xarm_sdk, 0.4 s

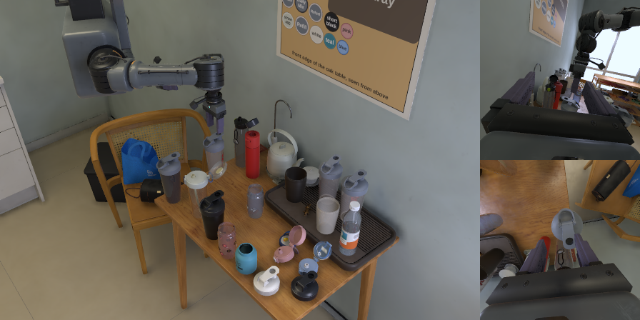R 410 -93 259, 0 0 -100, -46 89 0, 56. L 312 147 352, 70 -70 18, -71 -71 0, 94. Base. Camera 170 -1763 1410, 16 77 -62, 98 -21 -2
right.set_servo_cartesian([409.5, -93.0, 258.8, 179.8, 0.1, -152.7])
right.set_gripper_position(502)
left.set_servo_cartesian([311.6, 147.3, 352.0, -0.3, -79.7, 135.4])
left.set_gripper_position(846)
base.move(0.0, 0.0, 0.0)

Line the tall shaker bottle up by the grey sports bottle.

right.set_servo_cartesian([388.3, -184.0, 284.9, 179.8, 0.0, -153.2])
left.set_servo_cartesian([311.6, 147.1, 352.1, -0.1, -79.7, 135.2])
base.move(-0.1, 0.0, 0.0)
